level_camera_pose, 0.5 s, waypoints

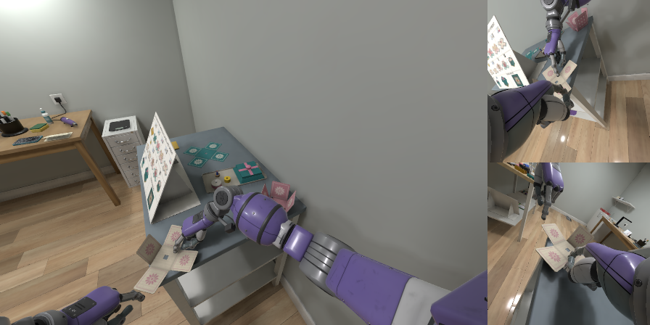R -159 574 311, -8 99 -7, -98 -9 -15, 0, tips 33 78 95, 29 110 121, 5 40 64, -10 38 59. L -293 534 100, -4 99 -9, -35 -10 -93, 0, tips 33 -78 94, 29 -110 121, 6 -41 64, -10 -38 59. Base. Camera 576, 0 60 80, 100 0 0
R460644328492599493402491485000t500500500i500500500m500500500r500500500 L427633275496599491465490407000t500500500i500500500m500500500r500500500 B500500500

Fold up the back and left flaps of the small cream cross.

R460644328494600493401493485000t500499501i500495502r500500501 L428637279497599490466490407000
